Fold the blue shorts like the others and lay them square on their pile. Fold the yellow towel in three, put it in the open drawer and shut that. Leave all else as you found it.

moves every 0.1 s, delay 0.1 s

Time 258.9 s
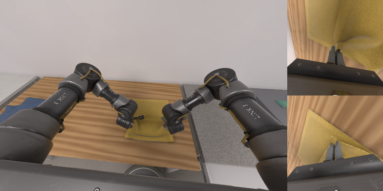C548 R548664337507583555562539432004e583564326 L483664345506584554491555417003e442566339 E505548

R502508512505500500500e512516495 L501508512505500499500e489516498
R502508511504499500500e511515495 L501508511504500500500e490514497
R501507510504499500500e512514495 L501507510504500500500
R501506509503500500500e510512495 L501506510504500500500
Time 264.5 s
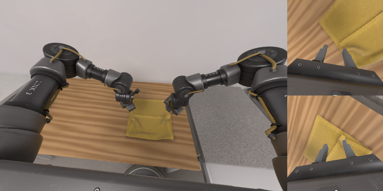C548 R551643349505594534564523426047e598544323 L481643356502594534555528421049e429546340 E505548

R503499514494500501500 L501499511493488495500
R503499513495499501500 L500499510494489495500
R502500508497499500500 L500500507497493497500
L500500503
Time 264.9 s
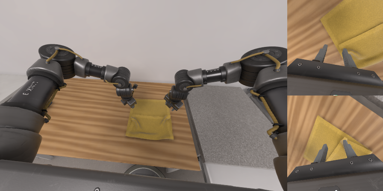C548 R552643354503596526564518425050e600543322 L481642360503596526568517429049e426547339 E505548

hold
L500499499500500500500
hold
R500500500499501500500 L500500500499498500500
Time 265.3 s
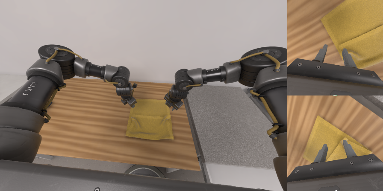C548 R552643354503597526564518425050e600543322 L481642360503596526569517430049e425547339 E505548

R499500500499501501500 L500500499499496499500
R499500499498501501500 L500500499498493498500
R499500498498502501500 L500500498498492498500
R499500498498502501497 L500500499498491498500
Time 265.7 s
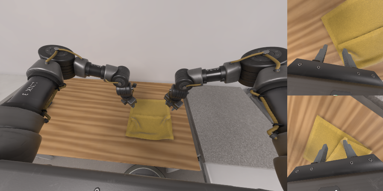C548 R552643354503597524563517424050e600543322 L481642360503597524573514434049e425548339 E505548

R498500498498502502500 L500501498497491498500
R498500498498502502500 L501501499497491498500
R498501498498502502500 L501501498497490498500
R498501498498502501500 L501501498497489498497
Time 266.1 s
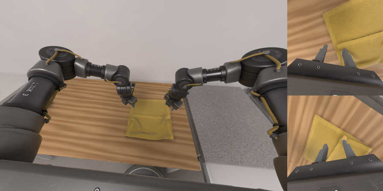C548 R551643353501598522560516422047e600544322 L482643360503598521581510443049e425548339 E505548

R498501498498502501500 L501501497497488498500
R497501498497503502500 L501501498497488497500
R497502497497503502500 L502502497497487497500
R497502497497504502497 L502502497497486497500
